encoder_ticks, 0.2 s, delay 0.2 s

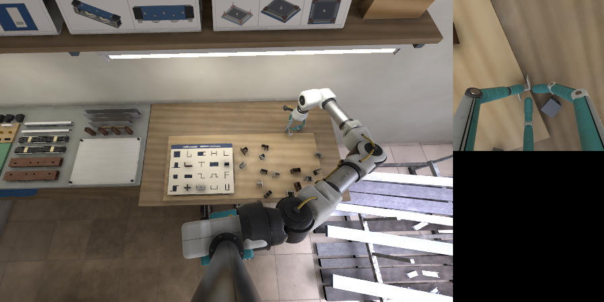R joints 68 67 -83 73 -95 75 -115, 531 -476 913, 0 1 -100, 51 -86 -1, 17, tips 0 -15 199, 12 7 199, -13 8 199. Torso joints 477. Base. Camera 33 -20 1976, 36 -5 -93, -14 -99 -1
2824,2805,1106,2875,973,2902,743,17,0,-15,199,12,7,199,-13,8,199,477,0,0,2048

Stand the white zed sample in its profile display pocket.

2823,2801,1104,2870,968,2901,747,17,0,-16,199,13,7,199,-13,8,199,477,0,0,2048
